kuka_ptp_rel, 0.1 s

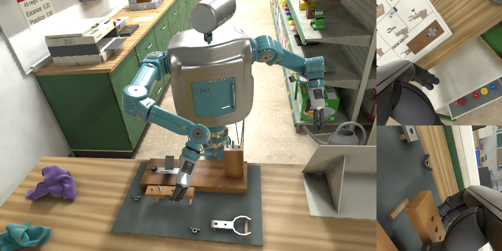R joints 101 19 -108 81 49 -91 70, 617 -201 61, -11 -51 -85, 98 -22 1, 34, tips 15 22 125, 24 71 125, 6 71 125. L joints -18 51 42 144 61 -93 22, 330 388 82, -13 0 -99, -99 0 13, 96, tips 15 12 123, 21 -106 124, 4 -106 125. Torso joints 243. Base. Camera 1286 -90 812, -81 -4 -58, 5 99 -13

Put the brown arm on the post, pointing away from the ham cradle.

R: PTP_REL {A1 1.75, A2 1.82, A3 0.66, A4 3.44, A5 -0.24, A6 1.08, A7 -2.67}
R: GRIP(19.1)
L: PTP_REL {A1 0.04, A2 0.06, A3 -0.06, A4 0.00, A5 -0.01, A6 -0.01, A7 0.07}
